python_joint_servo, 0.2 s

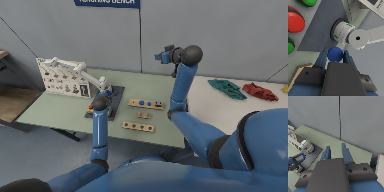R joints 7 37 134 21 -109 -8, 603 -202 1188, 85 24 -47, 30 -95 6, 36. L joints -8 6 115 -6 -69 108, 621 165 893, 79 -1 -61, 60 19 78, 50. Torso joints 589. Base. Camera 103 -14 1507, 59 -11 -80, -19 -98 0
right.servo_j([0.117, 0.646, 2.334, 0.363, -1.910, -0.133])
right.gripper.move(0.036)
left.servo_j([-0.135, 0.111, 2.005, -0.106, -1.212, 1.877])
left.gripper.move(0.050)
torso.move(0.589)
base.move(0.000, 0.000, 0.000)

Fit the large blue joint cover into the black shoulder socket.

left.servo_j([-0.079, 0.077, 2.015, -0.072, -1.108, 1.975])
left.gripper.move(0.040)
